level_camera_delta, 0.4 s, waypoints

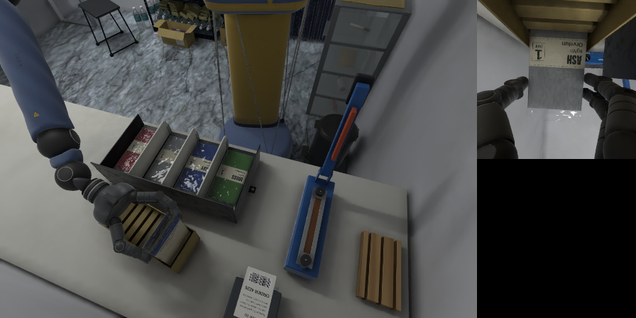R -224 603 171, 83 31 -47, 49 0 87, 97, tips 0 -62 177, 15 58 178, -15 57 178. Base. Camera 756, -4 84 54, 100 5 0

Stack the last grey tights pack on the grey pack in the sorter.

R500495500500500500481t500512500i500488500m500490500 B500500500
